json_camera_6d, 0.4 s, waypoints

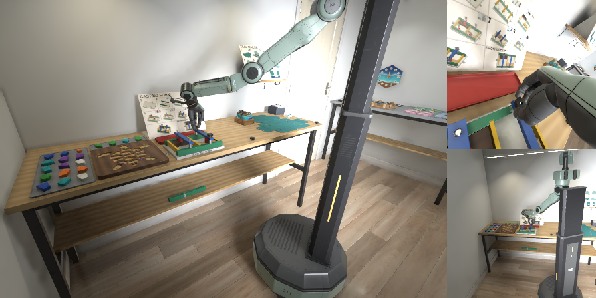R -175 -143 1309, 0 91 42, 27 -40 87, 23, tips 18 34 148, 32 74 149, 7 77 150, -14 52 68. Base. Camera 488, 1 -92 -39
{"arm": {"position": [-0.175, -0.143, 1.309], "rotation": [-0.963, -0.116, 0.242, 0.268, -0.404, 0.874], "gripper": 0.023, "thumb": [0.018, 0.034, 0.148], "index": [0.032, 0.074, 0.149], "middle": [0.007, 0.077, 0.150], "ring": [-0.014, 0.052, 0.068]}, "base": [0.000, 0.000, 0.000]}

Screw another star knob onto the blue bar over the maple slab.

{"arm": {"position": [-0.172, -0.144, 1.308], "rotation": [-0.962, -0.115, 0.246, 0.272, -0.399, 0.876], "gripper": 0.026, "thumb": [0.017, 0.032, 0.148], "index": [0.032, 0.075, 0.149], "middle": [0.008, 0.080, 0.151], "ring": [-0.014, 0.052, 0.068]}, "base": [0.000, 0.000, 0.001]}
